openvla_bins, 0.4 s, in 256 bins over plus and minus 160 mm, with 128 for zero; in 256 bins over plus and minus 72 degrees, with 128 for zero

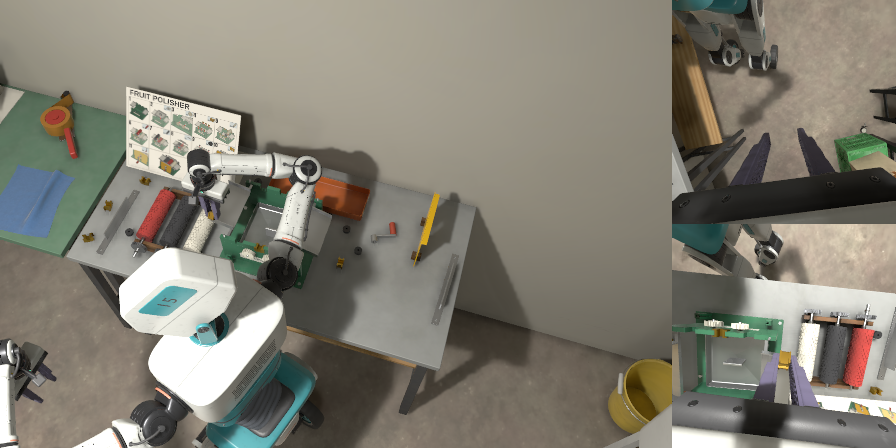R -381 -33 1912, -2 52 85, -94 -30 16, 18. L -766 430 1617, -2 53 85, -34 80 -50, 50. Base. Camera 1832, 2 -52 -85

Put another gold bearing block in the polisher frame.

128 128 128 128 128 128 1 128 128 128 128 128 128 99 142 127 105
